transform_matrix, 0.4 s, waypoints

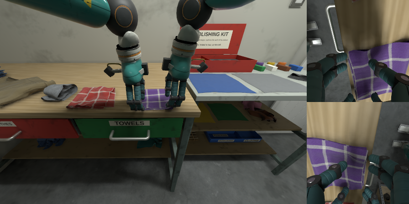R 523 -57 860, 12 12 -99, -98 -14 -13, 40, tips 0 -29 145, 12 28 146, -12 28 147. L 520 44 849, 13 -10 -99, 98 -13 14, 40, tips 0 29 145, 12 -28 146, -12 -28 146. Base. Head 0 33. Camera 197 0 1055, 84 0 -54, 0 -100 0
right matrix: 0.157 -0.981 0.118 0.523 -0.982 -0.142 0.122 -0.057 -0.103 -0.135 -0.985 0.860; gripper: 0.040; thumb: 0.000 -0.029 0.145; index: 0.012 0.028 0.146; middle: -0.012 0.028 0.147
left matrix: 0.140 0.982 0.127 0.520 0.986 -0.127 -0.105 0.044 -0.087 0.140 -0.986 0.849; gripper: 0.040; thumb: 0.000 0.029 0.145; index: 0.012 -0.028 0.146; middle: -0.012 -0.028 0.146
base: 0.000 0.000 0.000
head: 0.000 0.576

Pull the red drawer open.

right matrix: 0.157 -0.981 0.118 0.521 -0.982 -0.142 0.122 -0.058 -0.103 -0.135 -0.985 0.867; thumb: 0.000 -0.029 0.146; middle: -0.012 0.028 0.146
left matrix: 0.139 0.982 0.124 0.518 0.986 -0.127 -0.104 0.045 -0.087 0.137 -0.987 0.856; thumb: 0.000 0.030 0.145
